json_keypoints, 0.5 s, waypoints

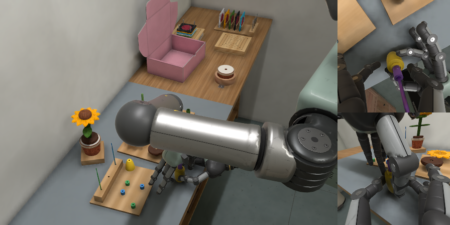R 470 83 36, 74 66 -17, 66 -75 0, 29, tips 0 -25 144, 23 78 145, 0 22 146, -23 78 145. L 467 94 45, -4 -14 -99, -35 -93 14, 61, tips 0 40 145, 23 -103 129, 0 -38 147, -23 -102 129. Base. Camera -27 843 1061, 45 -62 -64, -82 -57 -2
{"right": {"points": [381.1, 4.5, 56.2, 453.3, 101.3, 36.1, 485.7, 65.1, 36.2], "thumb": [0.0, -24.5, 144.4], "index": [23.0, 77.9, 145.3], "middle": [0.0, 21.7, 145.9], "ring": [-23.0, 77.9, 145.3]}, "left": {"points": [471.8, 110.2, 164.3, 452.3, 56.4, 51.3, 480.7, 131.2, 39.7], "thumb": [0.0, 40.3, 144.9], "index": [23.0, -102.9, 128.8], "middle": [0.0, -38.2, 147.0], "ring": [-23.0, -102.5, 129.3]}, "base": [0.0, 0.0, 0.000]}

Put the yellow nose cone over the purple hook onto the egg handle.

{"right": {"points": [380.9, 4.5, 54.8, 458.1, 95.7, 34.5, 480.5, 70.4, 34.5], "thumb": [0.0, -13.2, 141.2], "index": [23.0, 77.8, 145.4], "middle": [0.0, 2.6, 139.1], "ring": [-23.0, 77.8, 145.4]}, "left": {"points": [463.6, 113.2, 221.5, 445.1, 61.4, 108.2, 471.9, 132.1, 97.3], "thumb": [0.0, 36.8, 144.9], "index": [23.0, -103.1, 128.5], "middle": [0.0, -34.7, 147.0], "ring": [-23.0, -102.4, 129.4]}, "base": [0.1, 0.0, 0.000]}
